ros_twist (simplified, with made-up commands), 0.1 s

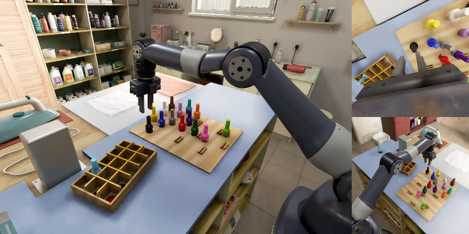R 717 42 131, 6 0 -100, -7 -100 -1, 30. Base. Camera 205 499 492, 53 -68 -51, -78 -63 2

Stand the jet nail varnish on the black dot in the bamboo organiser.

twist: {linear: {x: 0.005, y: -0.025, z: -0.064}, angular: {x: 0.00, y: 0.00, z: 0.00}}
gripper: {position: 0.030}
cmd_vel: {linear: {x: 0.000, y: 0.000}, angular: {z: 0.00}}
